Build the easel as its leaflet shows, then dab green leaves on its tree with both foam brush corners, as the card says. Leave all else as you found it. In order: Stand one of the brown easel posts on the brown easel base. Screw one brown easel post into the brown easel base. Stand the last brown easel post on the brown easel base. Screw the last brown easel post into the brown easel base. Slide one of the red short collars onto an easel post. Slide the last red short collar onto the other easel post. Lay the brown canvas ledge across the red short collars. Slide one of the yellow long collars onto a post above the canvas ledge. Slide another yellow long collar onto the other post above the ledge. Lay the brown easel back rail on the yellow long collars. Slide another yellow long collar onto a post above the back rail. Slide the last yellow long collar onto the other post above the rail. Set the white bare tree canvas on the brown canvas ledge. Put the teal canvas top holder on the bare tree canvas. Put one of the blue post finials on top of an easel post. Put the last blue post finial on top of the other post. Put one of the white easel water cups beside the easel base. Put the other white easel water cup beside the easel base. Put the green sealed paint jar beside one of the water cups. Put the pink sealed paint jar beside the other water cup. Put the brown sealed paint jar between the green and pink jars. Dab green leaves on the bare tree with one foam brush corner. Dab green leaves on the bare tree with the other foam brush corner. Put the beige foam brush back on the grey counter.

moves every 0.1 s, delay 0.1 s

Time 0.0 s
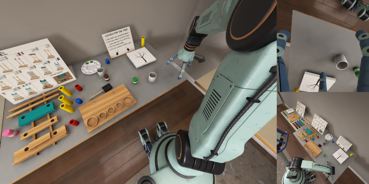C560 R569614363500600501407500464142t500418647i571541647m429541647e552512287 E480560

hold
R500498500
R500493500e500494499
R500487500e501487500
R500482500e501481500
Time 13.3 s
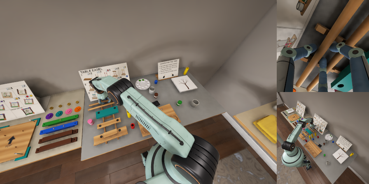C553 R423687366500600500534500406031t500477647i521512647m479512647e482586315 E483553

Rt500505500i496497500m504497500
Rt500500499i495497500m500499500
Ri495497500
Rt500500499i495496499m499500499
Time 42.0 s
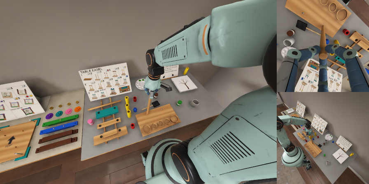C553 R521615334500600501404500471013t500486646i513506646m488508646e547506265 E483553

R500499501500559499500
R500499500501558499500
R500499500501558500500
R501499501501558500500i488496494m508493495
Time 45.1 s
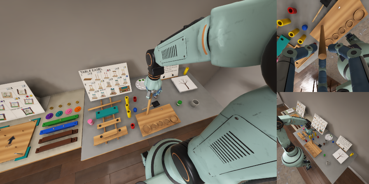C553 R521615334500600500554500416028t500477647i519511646m480510647e547506265 E483553

R500500500500463500500
R500500500500447500500
R500500500499443500500
R500500500499442500500
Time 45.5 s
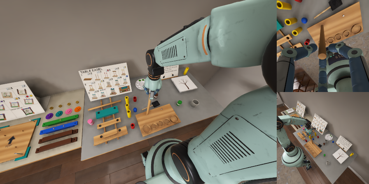C553 R521615334501600501587500451030t500477647i519511646m480511647e547506265 E483553

R499500501499442501500
R499500500499442501500
R500500500500442500500
R500500500500442500500
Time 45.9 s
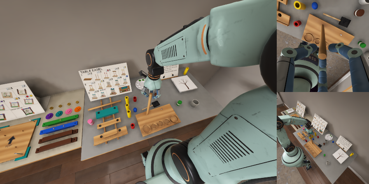C553 R521615334500600500593500537030t500477647i520511646m480511647e547506265 E483553

R500500500499442500500
R500500500499442500500
R500500500499442500500
R500500500499443500500
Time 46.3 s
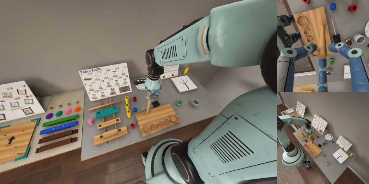C553 R521615334500600500530499595030t500477647i520511646m480511647e547506265 E483553

R500500500499441501500
R500500500499441501500
R500500500500442500500
R500500500500442500500
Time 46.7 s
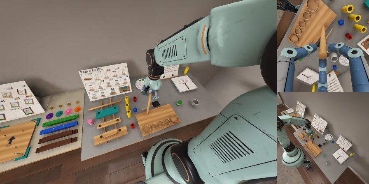C553 R521615334500600500455500589030t500477647i520511646m480511647e547506265 E483553

R500500500499442500500
R500500500499442500500
R500500500500441500500
R500500500500442500500
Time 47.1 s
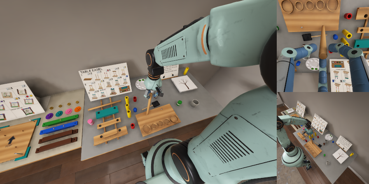C553 R521615334500600500401500510030t500477647i520511646m480511647e547506265 E483553

R500500500499442500500
R500500500499442500500
R500500500500442500500
R500500500500456500500
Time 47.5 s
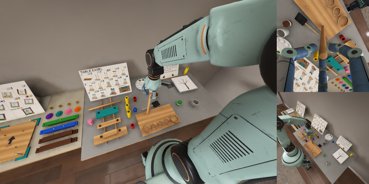C553 R521615334500600500430500429030t500477647i520511646m480511647e547506265 E483553

R500499500500479500500
hold
R500500500
R500501500500500500500
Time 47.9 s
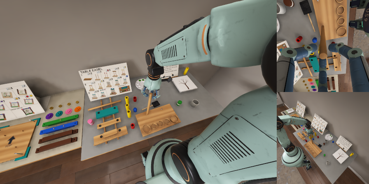C553 R521615334500600501463501407030t500477647i520511646m480511647e547506265 E483553

hold
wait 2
Rt500506500i495497500m505497500
Rt500512500i490494500m511494500
Rt500511500
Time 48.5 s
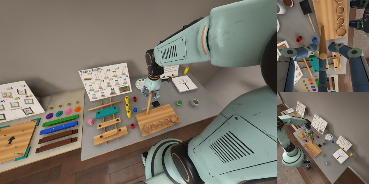C553 R521615334500600501464501407028t500478647i519511646m481511647e547506265 E483553

Rt500504499i495497498m505497498
Rt500505496i492496495m508496495
Rt500508495i489494493m511494493
R500499500500504500500i490494494
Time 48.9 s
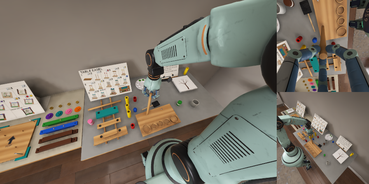C553 R521615334500600500464501407014t500485647i513508647m486507647e547506265 E483553

R500499500500525500500
R500499500500546500500
R500499500501556500500i490496495
R500499500501558500500i489496495m509493495
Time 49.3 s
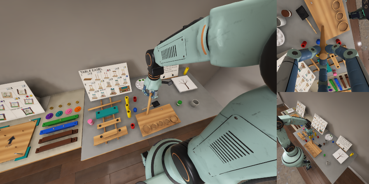C553 R521615334500600500433500426013t500486646i514506646m488508646e547506265 E483553

R500499500500558500500
R500499500500558500500
R499499500501559500500
R499499500501557500500
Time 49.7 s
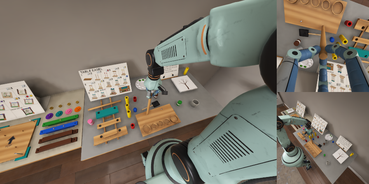C553 R521615334500600500400500506013t500486646i514506646m488508646e547506265 E483553

R500499500500557500500
R500499501500558500500
R500499501501559500500i489497494m508493494
R500499500501558500500
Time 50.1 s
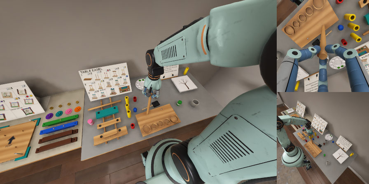C553 R521615334500600500442500581013t500486646i513506646m488508646e546506265 E483553

R500499501500558500500
R500499501500558500500
R500499501501558500500
R500499500501557500500
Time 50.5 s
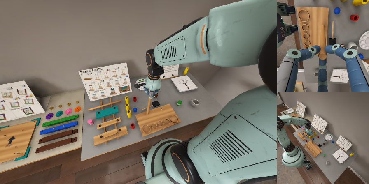C553 R521615334500600500515500599013t500485646i513507646m487507646e546506266 E483553

R501499500501558500500
R501499500500558499500
R500499500500557499500
R500500500501559500500
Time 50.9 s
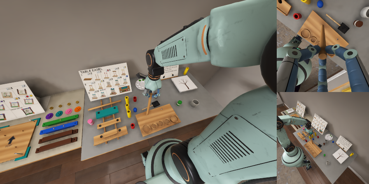C553 R521615334500600500591500541013t500486646i512507645m487507646e547506265 E483553

R501499500501558500500
R501499500501558500500i491496496m509494495
R500500500501558500500
R500499500500553500500
